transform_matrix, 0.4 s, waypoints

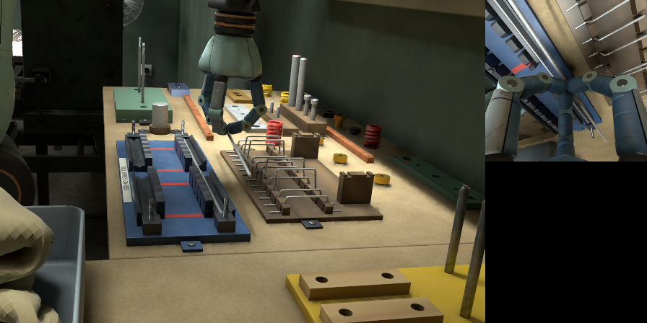R 321 82 83, -3 1 -100, 49 -87 -2, 1, tips 0 -8 132, 9 5 132, -6 3 132. Base. Camera 131 -752 304, 25 92 -30, 97 -24 7
matrix: 0.869 0.493 -0.031 0.321 0.494 -0.870 0.006 0.082 -0.024 -0.021 -1.000 0.083; gripper: 0.001; thumb: 0.000 -0.008 0.132; index: 0.009 0.005 0.132; middle: -0.006 0.003 0.132
base: 0.000 0.000 0.000

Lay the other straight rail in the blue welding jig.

matrix: 0.850 0.484 -0.209 0.210 0.496 -0.868 0.007 0.082 -0.178 -0.110 -0.978 0.077; gripper: 0.000; thumb: 0.000 -0.005 0.130; index: 0.003 0.002 0.128; middle: -0.001 0.001 0.128
